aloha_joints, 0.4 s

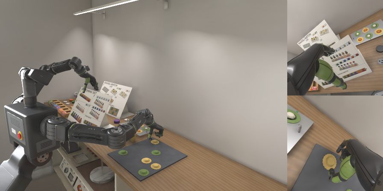R joints 84 68 -78 81 66 -65 36, 572 -480 36, 0 0 -100, 95 -33 0, 35, tips 15 12 112, 15 82 113, 6 44 74, -10 41 66, -21 39 60. L joints 133 15 -85 89 96 -97 75, 427 -12 317, 0 0 -100, -100 0 0, 96, tips 15 12 123, 21 -106 124, 4 -106 125, -13 -107 122, -28 -104 102. Torso joints 334. Base. Camera -457 -1135 645, 78 58 -25, 60 -80 3
[2.329, 0.257, -1.487, 1.550, 1.679, -1.685, 1.306, 1.00, 0.015, 0.012, 0.123, 0.021, -0.106, 0.124, 0.004, -0.106, 0.125, -0.013, -0.107, 0.122, -0.028, -0.104, 0.102, 1.473, 1.183, -1.367, 1.420, 1.153, -1.131, 0.624, 0.37, 0.015, 0.012, 0.112, 0.015, 0.082, 0.113, 0.006, 0.044, 0.074, -0.010, 0.041, 0.066, -0.021, 0.039, 0.060, 0.334, 0.000, 0.000, 0.000]

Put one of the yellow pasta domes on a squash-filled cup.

[2.329, 0.256, -1.487, 1.549, 1.679, -1.685, 1.306, 1.00, 0.015, 0.012, 0.123, 0.021, -0.106, 0.124, 0.004, -0.106, 0.125, -0.013, -0.107, 0.122, -0.028, -0.104, 0.102, 1.441, 1.183, -1.373, 1.422, 1.139, -1.098, 0.642, 0.37, 0.015, 0.012, 0.112, 0.015, 0.082, 0.113, 0.006, 0.044, 0.074, -0.010, 0.041, 0.067, -0.021, 0.039, 0.060, 0.334, 0.000, 0.000, 0.000]
